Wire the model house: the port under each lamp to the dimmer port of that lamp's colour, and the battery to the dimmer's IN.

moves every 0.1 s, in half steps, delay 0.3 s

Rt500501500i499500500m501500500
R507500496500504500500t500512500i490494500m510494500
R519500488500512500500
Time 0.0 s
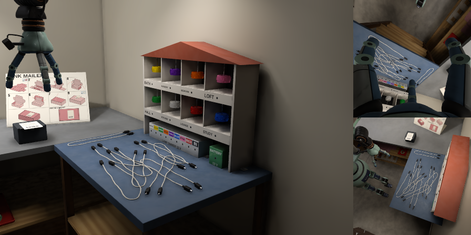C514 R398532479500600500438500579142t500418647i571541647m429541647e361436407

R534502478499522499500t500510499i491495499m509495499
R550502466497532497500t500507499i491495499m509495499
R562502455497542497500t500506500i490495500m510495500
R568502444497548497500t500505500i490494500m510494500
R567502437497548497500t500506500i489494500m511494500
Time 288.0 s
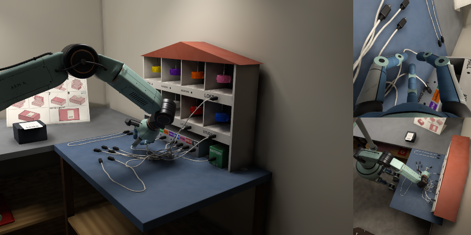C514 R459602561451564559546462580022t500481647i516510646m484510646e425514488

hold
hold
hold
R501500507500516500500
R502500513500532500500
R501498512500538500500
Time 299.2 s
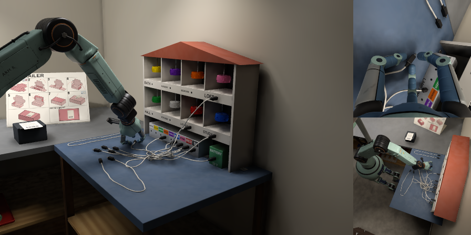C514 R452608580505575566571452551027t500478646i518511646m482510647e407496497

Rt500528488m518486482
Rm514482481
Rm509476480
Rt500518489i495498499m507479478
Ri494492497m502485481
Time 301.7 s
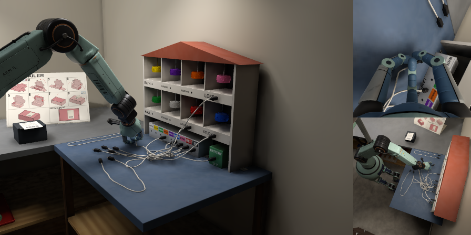C514 R453608580505575566571451551025t500480645i518505646m482512647e407497497

Rm516491497
Rt500497501m509495498
Rt500497503
Rt500498504
Rt500498504
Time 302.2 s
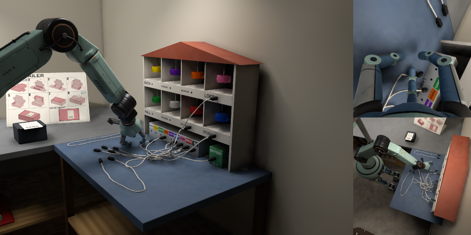C514 R453608580505575565571451551035t500475641i520512646m477514647e407497497

Rt500498504
hold
Rt500497503
Rt500496503
Rt500496503
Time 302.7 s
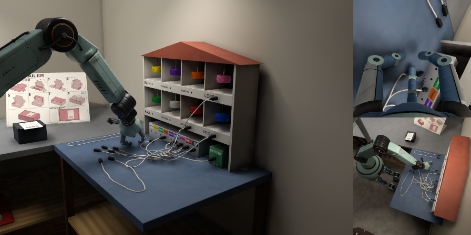C514 R452608579505576565571451551031t500478645i521512646m479512647e407496496

hold
Rt500495503
hold
Rt500494503
hold
hold
Rt500493502
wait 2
R502490501503502499500t500498501m501499500
R504472497507504499500t500510496i487492494m514492493
R509464491513514505500t500527486i471483481m530483480
R516466488515524510500t500537475i460477464m540477463
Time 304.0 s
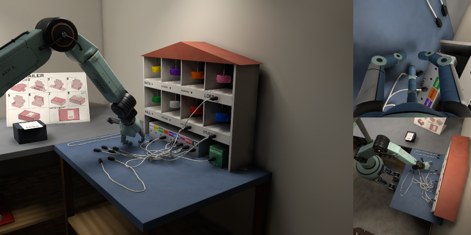C514 R452607579505575565571451551031t500477647i521512646m479512647e407496496

R523474487515528515500t500493504i508505506m491505506
R527482487512528516500t500487507i512508509
R528490486502528517500m487507508
R530494487495528518500i507504503m493504504
R532494488490524515500t500499500
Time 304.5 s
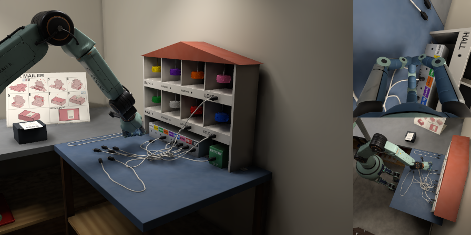C514 R457599577512568572583453531002t500489642i508504641m493504640e406491492

R534494487489518512500
R523496492494510506500
R508500498m501500500
Ri499500500
hold
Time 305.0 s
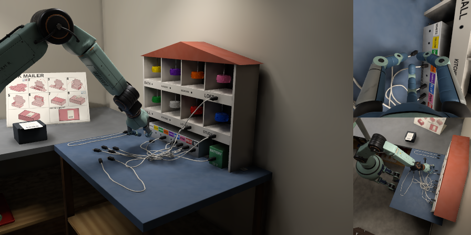C514 R466597573517574565593466514024t500481646i517510646m482510647e407491491

hold
R500502504506504501500
R502502508512508499500
R502504508514510499500
R502502508512510495500
R501502510501514489500
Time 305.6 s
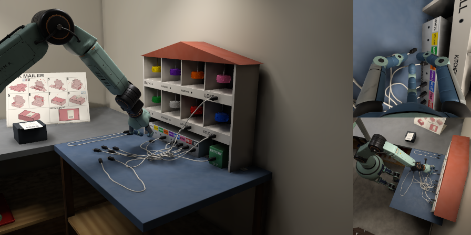C514 R466598574519571567593466510023t500481646i517510646m483510647e407491491

R501500510490518485500
R501500510484518487500
R501502510482518490500
R501502512481516497500
R503500511480514498500
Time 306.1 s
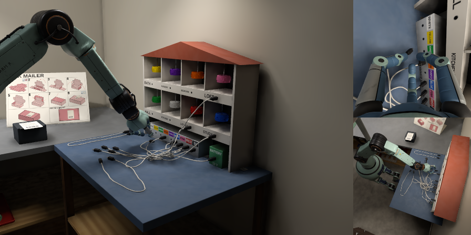C514 R467598577533569564591458499023t500481646i517510646m483510647e404491494

R510498507480514503500
R504500509479512509500
R501500510480508516500
R503500511485506519500
R506502510491506520500
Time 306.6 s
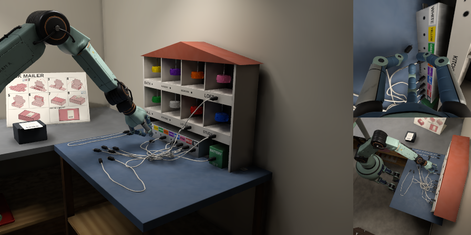C514 R468599578542578545589455494023t500481646i516510646m483510647e400492499

R504502509505502516500
R505502507517500511500
R506502510520502504500
R508502511516504500500
R505502507
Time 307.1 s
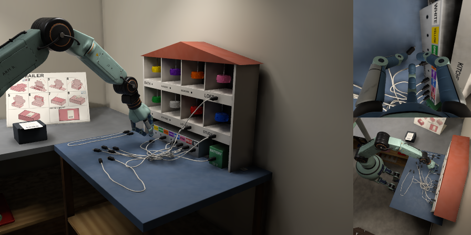C514 R468599581530587539595470493023t500481646i516510646m483510647e403496500

R503500504503500499500
R500500500
hold
hold
R500502500
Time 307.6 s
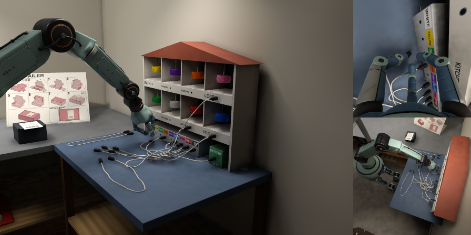C514 R470600583530583547595472489023t500481646i516510646m483510647e404497500

R501514503503498499500
R504528505505496498500
R505530503508496498500
R505526503
R504520505499500502500
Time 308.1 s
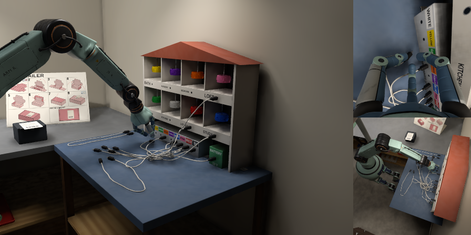C514 R470603583530582549595471490023t500481646i516510646m483510647e405498501

R504518505494500503500
R504512502494500503500
Rm499500500
hold
hold
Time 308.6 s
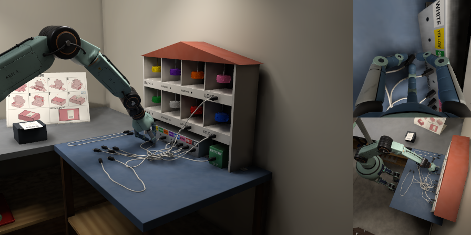C514 R471608584528583548596473491022t500481646i516510646m484510647e407502502

hold
R500502500
R500504500m498500500
R500504500
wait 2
Rt500520495i497498500m518490492
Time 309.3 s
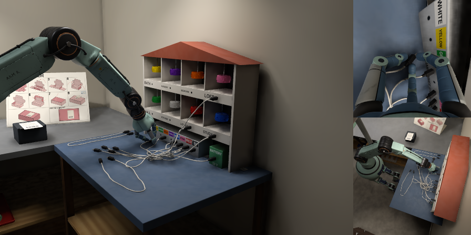C514 R471608584528583548596473491023t500481646i516510646m483510646e407503502

Rt500531484m522487486
Rt500531481m522488485
Rt500533474m519483484
Rt500531471
Rt500530470i498498500
Rt500528469i497496499
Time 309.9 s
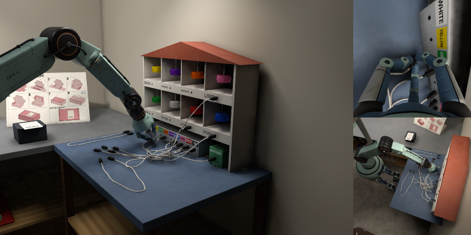C514 R471608584528583548596473491010t500499641i514509647m492518644e407503502

Rt500525473i495496499
Rt500517482m524469480
Rt500504496i496506500
Rt500499501i491509497m517492486
Ri488509495m516494487
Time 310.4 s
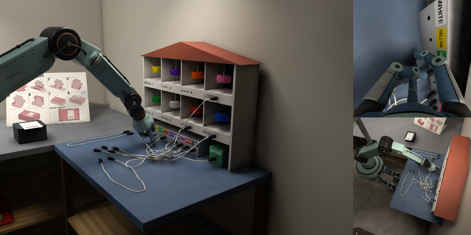C514 R471608584528583548596473491020t500529610i518504648m494499640e407503502

Ri487502493m510496490
Rt500499502i493496495m509495489
Ri503494501m510494487
Ri508495503m511493485
Ri508497504m511493485
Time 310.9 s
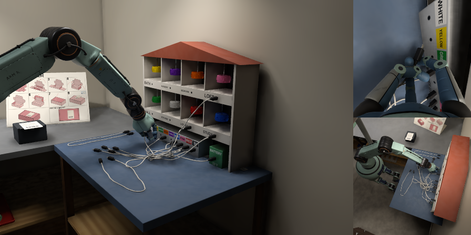C514 R471608584528583548596473491020t500528611i504512642m506489628e407503502

Rm511493484
Rm511494484
hold
hold
hold
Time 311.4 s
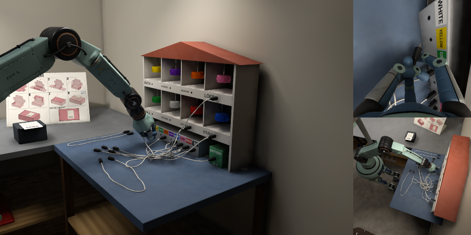C514 R471608584528583548596473491024t500528612i513508646m510486622e407503502

hold
R485498499
R470494500
R462492500
R458494498
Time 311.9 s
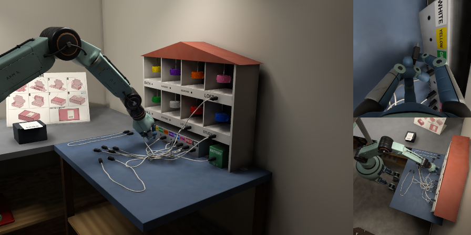C514 R469608584528583548596473491025t500528610i513508646m510486621e407502502

R457498495
R457500495
R457502495
R457500495
R462504495
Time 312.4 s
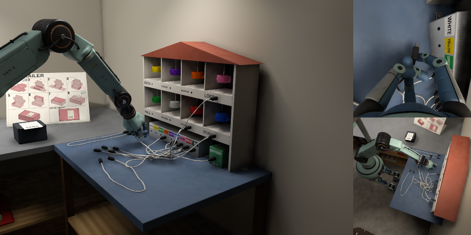C514 R459607583529583548596472491025t500528611i513508646m510485620e402496502

R467508494
R480506496
hold
hold
hold
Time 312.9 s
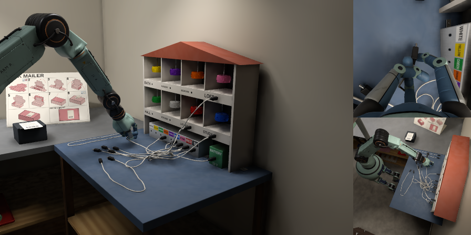C514 R450608582529583548596472491026t500528610i513508646m511485620e398493502

hold
Rt500466532i504502500m472524526
Rt500426537i507504500m455536529
Rt500427533i507503500m448543526
Rt500448514i506502500m461540509
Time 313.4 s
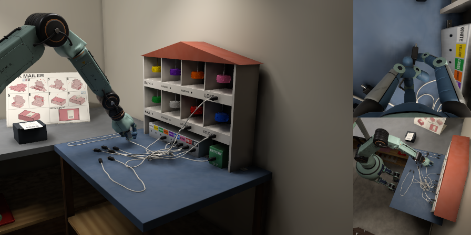C514 R450608582528583548596473491024t500526615i514509646m509484624e398493502

Rt500496501i503501500m478523502
Rt500484502i483490492m520487493
Rt500500501i465480475m547466472
Rt500517494i456475457m558459450
Rt500528487i464479466m546470456
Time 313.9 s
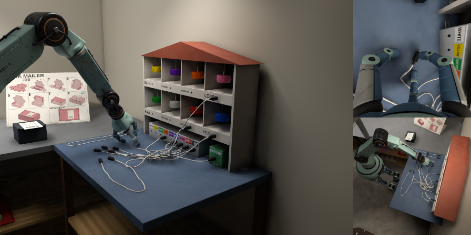C514 R449607582528583548596473490051t500463648i518510645m467527649e398492501

Rt500530483i474491489m535476471
Rt500487505i531520539m479510522
Rt500488510i549529541m462519526
Rt500488510i547532532m463519519
Rt500500502i530520512m477510505
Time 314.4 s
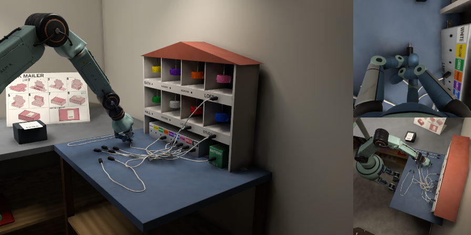C514 R450608582528583548596473491030t500488637i473479615m520493627e398493502

Ri515512504m488504501
Ri506506501m491502501
Ri501503500m493501500
Rm495501501
hold
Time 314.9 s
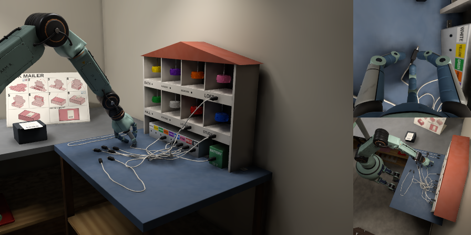C514 R450608582528583548596473491032t500476647i521511647m481512646e398493502

hold
hold
R501488498501500498500t500505500i496498500m503498500
R500476496503500495500m504498500
R497478496509500484500i496498500m505498500
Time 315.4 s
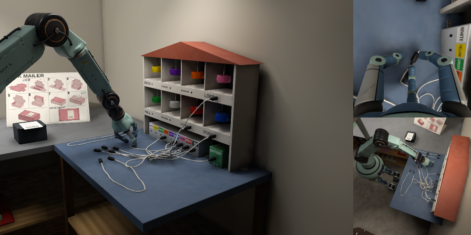C514 R450608582528583548596473491034t500476647i521512647m477513647e398493502

R496488498513498475500t500501500i499499500m501500500
R496494498518496471500t500515493i482489490m518490490
R498492495518492476500t500502499i497498499m503498499
R502492492518488483500t500510495i487492493m514492493
R505494491516486491500t500492504i508505505m493504505
